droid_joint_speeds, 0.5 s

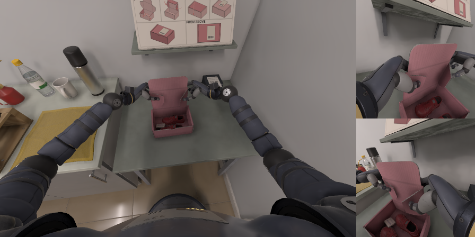R joints 32 24 -28 83 80 -44 4, 623 -58 187, -2 79 -62, 94 23 26, 35, tips 15 24 124, 24 74 125, 6 73 124, -10 41 62, -21 40 56. L joints 38 36 -46 89 71 -28 31, 627 74 184, 9 -77 -63, -97 8 -23, 5, tips 12 -33 124, 22 -55 123, 6 -50 125, -10 -43 56, -22 -42 51. Torso joints 769. Base. Head -3 54. Camera 123 -4 671, 59 -3 -81, -5 -100 0

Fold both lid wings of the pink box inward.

[0.01, 0.01, -0.01, 0.00, -0.03, 0.00, 0.05, 0.86, -0.001, 0.011, -0.002, -0.001, -0.009, -0.002, 0.000, -0.008, 0.000, 0.000, 0.001, -0.002, -0.001, 0.001, -0.002, 0.00, 0.00, 0.00, 0.00, 0.00, 0.00, 0.00, 1.00, 0.001, -0.003, -0.002, 0.000, 0.004, -0.002, -0.001, 0.007, -0.004, 0.000, 0.000, 0.000, 0.000, 0.000, 0.000, 0.000, 0.000, 0.000, 0.000, 0.00, 0.00]
